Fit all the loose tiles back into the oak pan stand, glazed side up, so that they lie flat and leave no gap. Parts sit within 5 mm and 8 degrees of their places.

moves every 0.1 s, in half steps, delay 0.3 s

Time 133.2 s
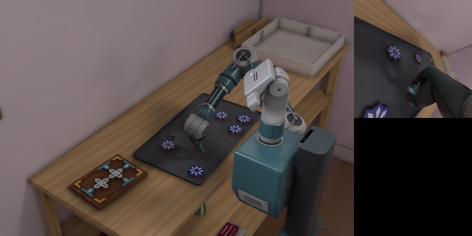C535 R516800619525596511469497595007t515530624i515561625m506544565r490541557l479540552e561717643

R410500466499442501500e475498486
R410498466500440503500e479500487
R410500466500440503500e480504489
R410500466499442501500e480506489
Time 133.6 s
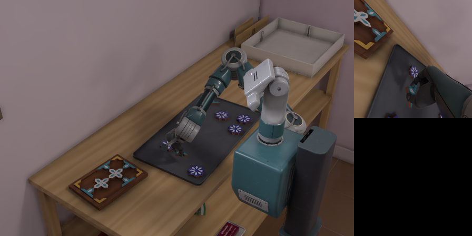C535 R496800612519596520432498574007t515530624i515561625m506545563r490542556l478541551e552716639

R410498466499442501500e480508489
R410498466499442501500e480508489
R410500466499442501500e477512489
R408500467499442501500e475514486
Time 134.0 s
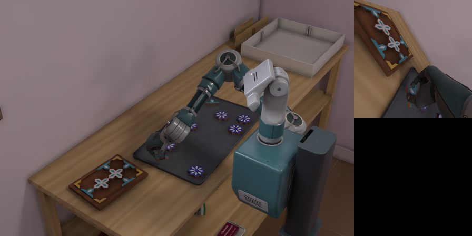C535 R476800606509596526407499538007t515530624i515561625m506545563r490542556l478542551e547716636

R410500469499442501500e470516481
R412500469499442501500e466512474
R414498470497444503500
R418498471497448503500
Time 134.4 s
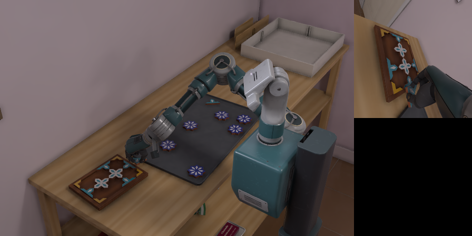C535 R455800599498596527400500495007t515530624i515561625m506545563r490542556l478542551e540718631

R421498474499450501500
R422500476499452501500e460588477
R428504476499456501500e462614473
R439514481499460501500e462606459
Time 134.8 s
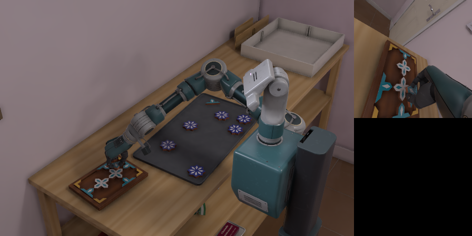C535 R439800594489596524408500460007t515530624i515561625m506545563r490542556l478542551e534721626

R453520484500468503500
R472520489500480503500
R487514493501490501500
R497508497501496501500
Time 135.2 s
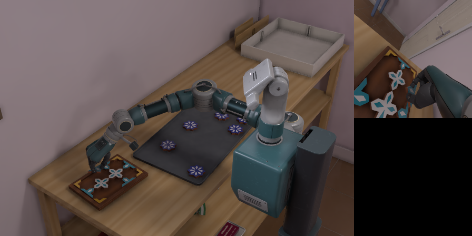C535 R422802589482597517428499431007t515530624i515561625m506545563r490542556l478542551e524744617

hold
R501498499
hold
hold
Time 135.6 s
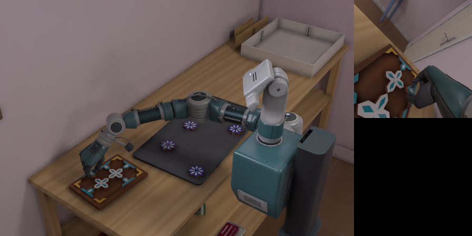C535 R419805587480597516433499426007t515530624i515561625m506545563r490542556l478542551e522747614

hold
hold
R504498499
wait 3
R499506496500502500500
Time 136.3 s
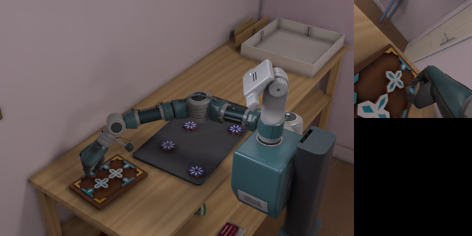C535 R419804588480597516433499426007t515530624i515561625m506545563r490542556l478542551e522747615

R499512496500504500500
R499514499
R499512501
R500510500
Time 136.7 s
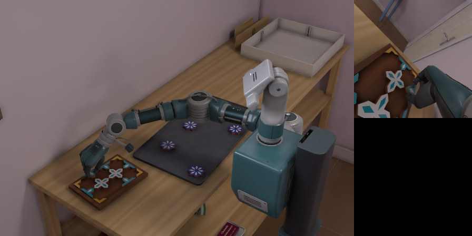C535 R418805587480597516432498426007t515530624i515561625m506545563r490542556l478542551e522747614

R501506499
R501502499
hold
hold
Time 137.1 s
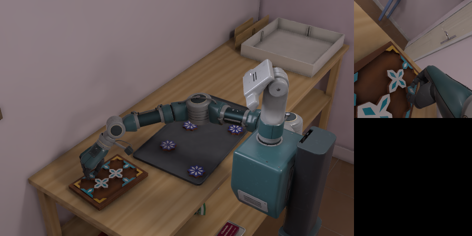C535 R418808588480597517432499427007t515530624i515561625m506545563r490542556l478542551e522749613

Rt501506499i501495499
Rt499500500i500499500
Rt500499500i500501500
Rt500498500i500501500
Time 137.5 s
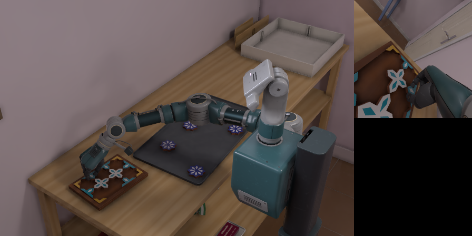C535 R418808588480597517432498427007t515530624i515561625m506545563r490542556l478542551e522749613

Rt500498500i500502500
Rt500497500i500503500
Rt500495500i500507500m500499504r500500503l501498502
Rt500496500r500499504l501498503
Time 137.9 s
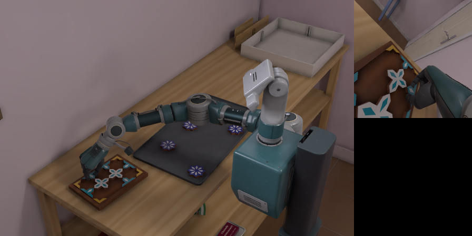C535 R418808588480597517432499427011t515528625i516563626m506545563r490542556l478542551e522749613

Rm500499508r500498507l501498506
Rm500499507l500500504
Rm500500506r500500504l500500502
Rm500500502r500500502l500500502
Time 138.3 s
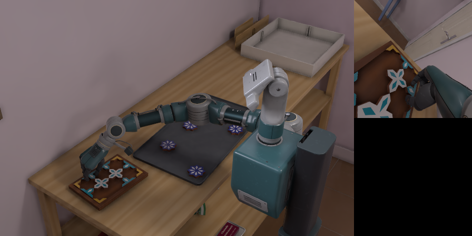C535 R418808588480597517432499427018t515524625i516569626m506544566r490542559l479540553e522749613

R501492499m500500502r500500502l501499502
R501476499l501499502
R514464511500502500500r500500502
R534462531500506500500l500500501
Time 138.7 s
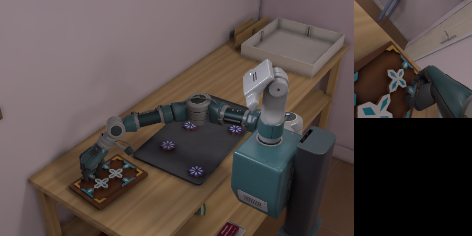C535 R418808588480597517432499427018t515523624i516570626m506543573r490541564l478539558e522749613

R556470560499510499500e549470569
R575482581497512500500e570474585
R583492592497514500500e582482585
R587498594497514497500e587490577
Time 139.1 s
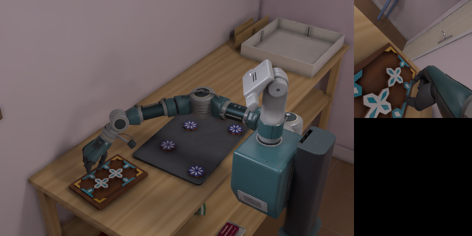C535 R424801595481597517429499430018t515523625i516570626m506543574r490541566l478539559e528743623

R586498592497514497500e589494567
R586500592499514499500e592496558
R584500594499514499500e592496550
R584500594497514497500
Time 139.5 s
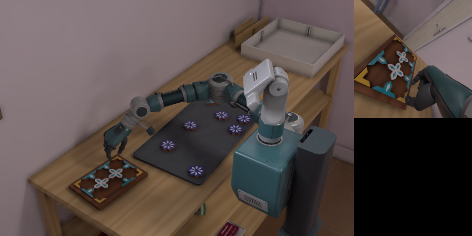C535 R443800615483597517422497438018t515523625i516570626m506543574r490541566l478539560e548739640

R586498592497514497500
R586498592499514499500e592504530
R584498594499514499500e589504524
R584500594497516497500e585504517
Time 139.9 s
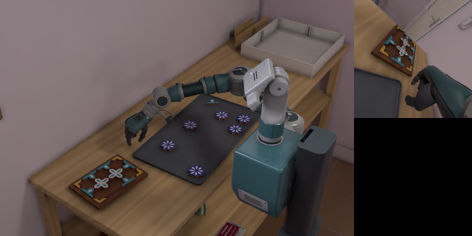C535 R462800635485597517416497446018t515523625i516570626m506543574r490541566l478539560e568739650

R584500591497516497500e581506510
R583498592499514499500e576508506
R584500594499514499500e571504503
R586500595497514497500
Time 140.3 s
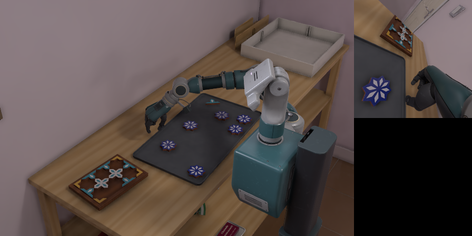C535 R479800653488598517411496455018t515523625i516570626m506543574r490541566l478539560e583740653

R584498594499514499500
R584500594499514499500
R584498594499514499500
R586498592497516497500e537500494
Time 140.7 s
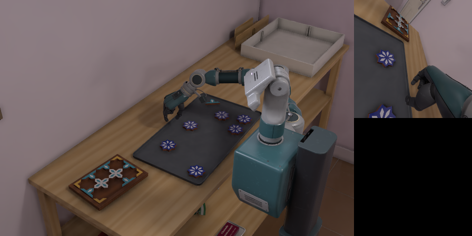C535 R497800674490598516406496465018t515523625i516570626m506543574r490541566l478539560e599740653

R586498592499516496500e524498496
R584498594500514497500e513504499
R583500592499514499500e507504499
R586502592499514499500e497504500
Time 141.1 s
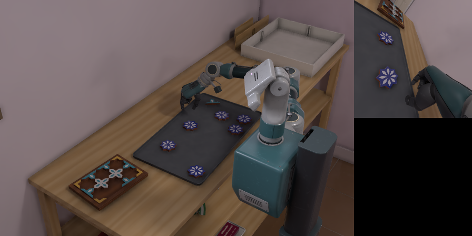C535 R516800694493599515403497476018t515523625i516570626m506543574r490541566l478539560e609742652

R577506584500514497500
R561514567500512497500
R541520544499508499500
R523518523
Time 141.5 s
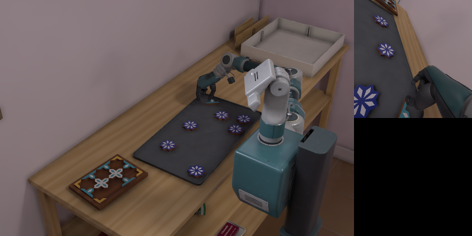C535 R537800717496599515401498487018t515523625i516570626m506543574r490541566l478539560e611743652

R513514507501502499500
hold
hold
hold
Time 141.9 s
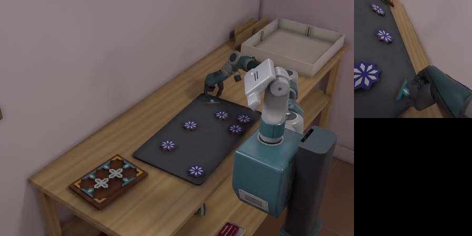C535 R543805724497599514400498491018t515523625i516570626m506543574r490541566l478539560e608745652

hold
hold
R499498496
R497496494
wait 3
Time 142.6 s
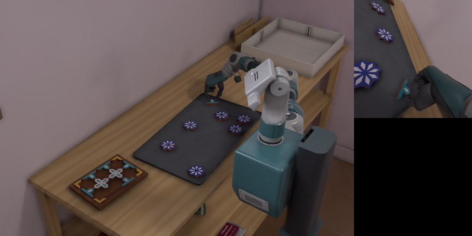C535 R543805724497599514400499491018t515523625i516570626m506543574r490541566l478539560e608745652

R501514499500498500500
R501528499
R500526497500498500500
R503514497
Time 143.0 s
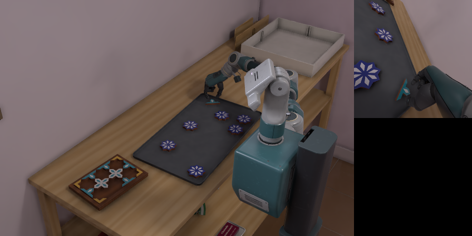C535 R543806724497599514400499491018t515523625i516570626m506543574r490541566l478539560e608746652

R501504496
hold
hold
hold
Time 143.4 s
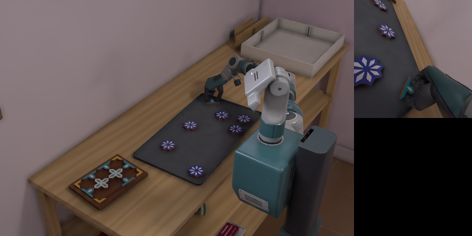C535 R543810724497599514401499490018t515523625i516570626m506543574r490541566l478539560e606747652

Rt500506500i500494500
hold
Ri500494500
Rt500505500i500494500
Rt500504500i500494500
Rt500504500
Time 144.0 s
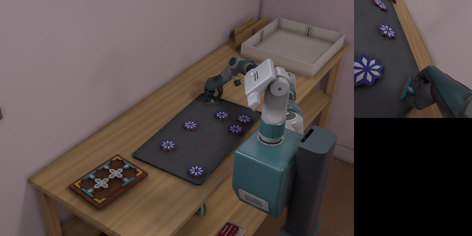C535 R543810724497599514401499490011t515528625i516565626m506543574r490541566l478539560e606747652

Rt500503499i500495498r500500499
Rt500508497i501491496m500500498r500500497l501501498
R501498496t501512496i502488495m500500497
Rr500500497l501501497
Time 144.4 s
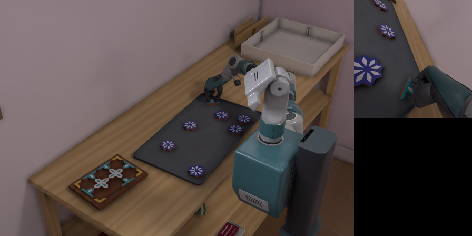C535 R543810724497599514401499490007t515530625i515562626m506543574r490541566l478539560e606747652

R501488496i502489497m500500497r500500497
R501474496m500500497l500500498
R492462483500498500500m500500497r500500497l500500498
R478452460500496500500
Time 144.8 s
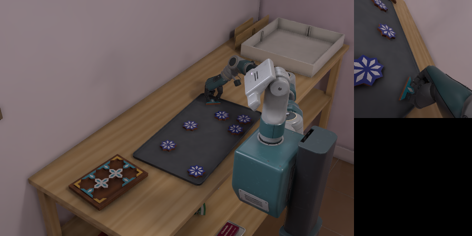C535 R543810724497599514401499490006t515530624i516561625m507543571r490541563l479540557e606747652

R458458432500492500500m500500497r500501497l500501498e531474494
R442472408500488500500
R433488392500486500500m500500497r500501497l500501498
R428496388500484500500
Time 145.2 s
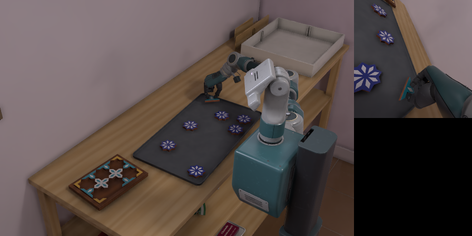C535 R540802719497599514401499488006t515530624i516561625m507543568r490541560l479540555e612743651

R428498388499484501500m500501498r500501498l500501498
R428498388499486501500
R428498388500486500500e480492506
R428498388500484500500m500501499r500501499e469492506
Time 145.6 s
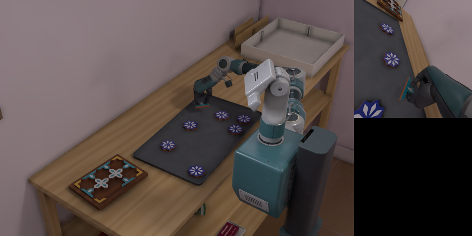C535 R525800697496599514403499477006t515530624i516561625m507544565r490542557l478541552e614742651

R428496388499484501500e460494508
R431500388499484501500
R431498388500486500500
R428498388500486500500
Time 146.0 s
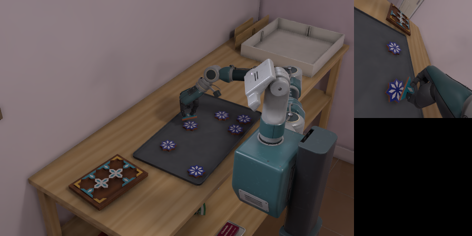C535 R509800673494599513406499466007t515530624i516561625m507545564r490543556l478542551e608740652

R428498388500484500500e429496505
R430500389500484500500e424494500
R430498389499486501500e419494495
R431498388499486501500e411496490
